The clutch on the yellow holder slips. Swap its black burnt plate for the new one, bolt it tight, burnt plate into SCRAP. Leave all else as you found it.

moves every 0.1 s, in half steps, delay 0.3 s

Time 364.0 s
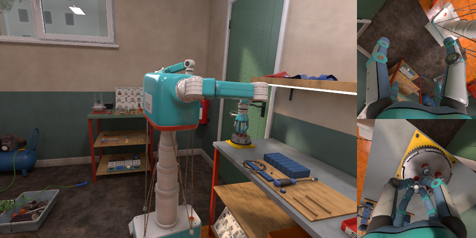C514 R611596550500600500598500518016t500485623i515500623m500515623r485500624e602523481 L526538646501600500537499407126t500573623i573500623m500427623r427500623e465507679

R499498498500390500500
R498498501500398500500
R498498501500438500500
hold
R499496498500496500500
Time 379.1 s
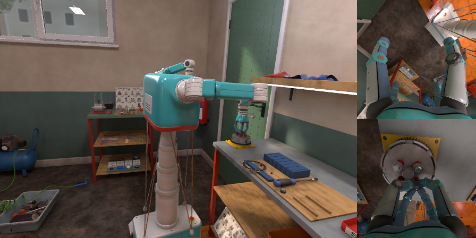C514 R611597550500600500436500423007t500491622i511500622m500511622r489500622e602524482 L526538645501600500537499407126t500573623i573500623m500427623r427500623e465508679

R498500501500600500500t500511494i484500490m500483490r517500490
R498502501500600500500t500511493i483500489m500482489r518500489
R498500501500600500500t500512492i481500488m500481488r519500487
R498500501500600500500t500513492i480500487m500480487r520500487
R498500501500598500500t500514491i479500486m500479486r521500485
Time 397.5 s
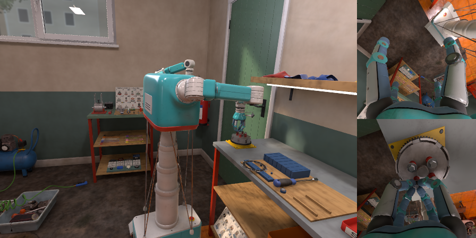C514 R609596560499600500443499418008t500488622i513500622m500510620r487500623e600527490 L526538646501600500537499407126t500573623i573500623m500427623r427500623e465508679

R498498499502390499500
R498498499502392499500
R498498499500392500500m500500501
R498498501500392500500
R498498501500392500500
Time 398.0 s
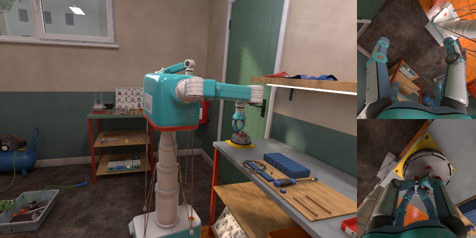C514 R609596560500600500550500414007t500488622i513500622m500509619r487500623e600527490 L526538645501600500537499407126t500573623i573500623m500427623r427500623e465508679

R500498500500392500500
R499498498500392500500
R498498499500392500500
R498496501500390500500m500499499
R498498501500392500500
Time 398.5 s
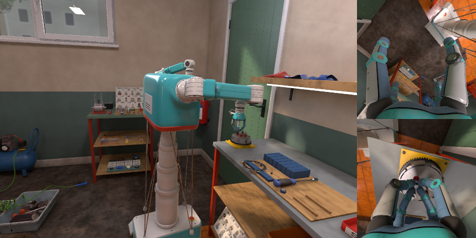C514 R609596560500600500599500489008t500488622i513500622m500509620r487500623e600526490 L526538645501600500537499407126t500573623i573500623m500427623r427500623e465508679

R500498500500390500500
R499498498500390500500m500499500
R498496499500400500500
R498496499500438500500
R500498500
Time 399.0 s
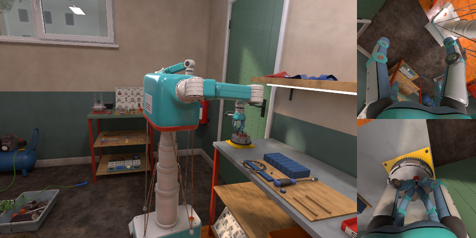C514 R609596560500600500560500580007t500488622i513500622m500509620r487500623e600526490 L526538646501600500537499407126t500573623i573500623m500427623r427500623e465508679

R500498500
R498498501500500500500
hold
Rt500498500i503500500m500502500r497500500
Rt500497500
hold
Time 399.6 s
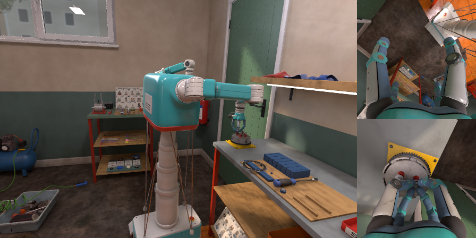C514 R609596560500600500526500597007t500488622i513500622m500508620r487500623e600526490 L526538646501600500537499407126t500573623i573500623m500427623r427500623e465508679

Rt500498500m500503501
Rt500498500i501500500m500505502r499500500
Rt500498501i501500501m500505503r499500501
Ri501500501m500505503
hold
Ri501500500r499500500
R499498498t500504500i495500500m500496500r505500500
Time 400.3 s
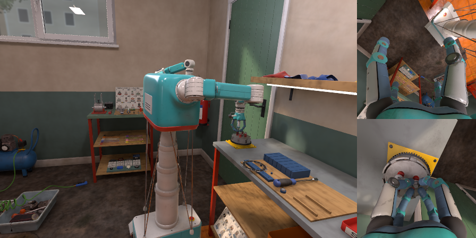C514 R609596560500600500526500597019t500483623i517500623m500516623r483500623e600526490 L526538646501600500537499407126t500573623i573500623m500427623r427500623e465508679

R499502498t500505500m500495500r506500500
R499506498500508500500t500505500i495500500
R498504501500546500500t500505498i493500497m500492497r507500497
R498500501500586500500t500506497i491500495m500491495r509500495
R498500499500604500500
R498502499500610500500t500506497i492500496m500492496r508500496
